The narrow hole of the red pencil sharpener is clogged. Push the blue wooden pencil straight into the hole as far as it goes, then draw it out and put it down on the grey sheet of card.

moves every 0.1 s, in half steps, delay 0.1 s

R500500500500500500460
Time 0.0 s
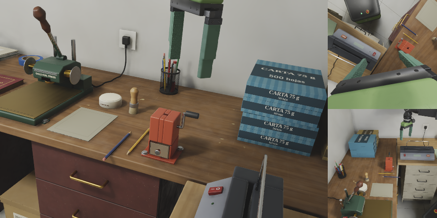C525 R516545397500600500458500591110e498478381

R493500504500508500460
R486500511501522499460
R472500520504540499460
R461500529507560498460
R449500532507574498473
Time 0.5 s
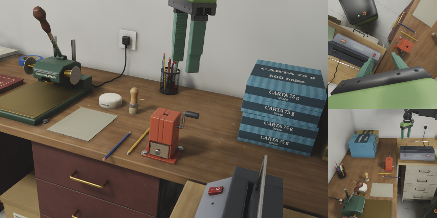C525 R514545399501600501469499595055e496478381

R442500536508582500500
R440500539510586501500
R438498538511590503500
R437498536510590504500
R438498535510592504500
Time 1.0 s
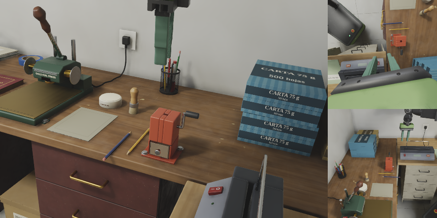C525 R503544406503600506525493597036e485478384

R435498535510590507500
R435498532511590508500
R435498532513590510500
R435498529513590510500
R434498528511590511500
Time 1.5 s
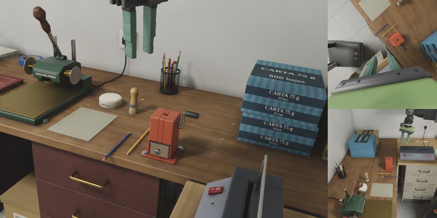C525 R490544412503599511576490564036e473477385

R434498528511590511500
R434498528511590514500
R434498525513590515500
R437498522513586515500
R442496519511578514500
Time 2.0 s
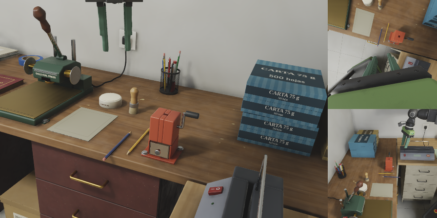C525 R477544418504599517599495509036e462477386

R452496515509564514500
R463498512506548511500
R476498507504532507500
R486500503501520504500
hold
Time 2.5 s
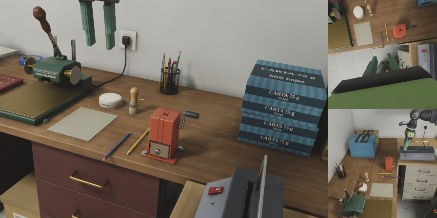C525 R469543420504598520596502471036e454478385

R497500500501504501500
hold
hold
hold
hold
R500504500
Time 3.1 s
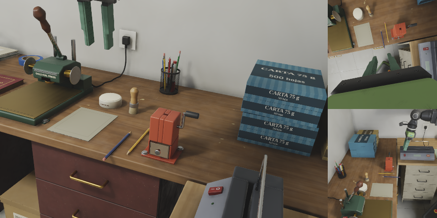C525 R469543420503598521595503468036e453478385

R500512500e501512501
R500522500e501522501
R500534500e501534501
R500544500e501544501
R500554500e500552503
R501564501e501558504
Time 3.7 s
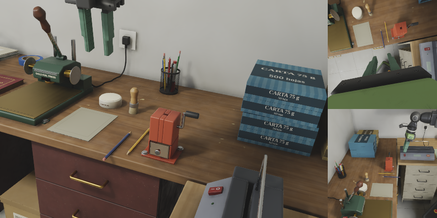C525 R468547420503598521595503468036e453482385

R501572501e502562507
R500576500e503562508
R500576500e500562506
R500576500e501562504
R500574500e500562503
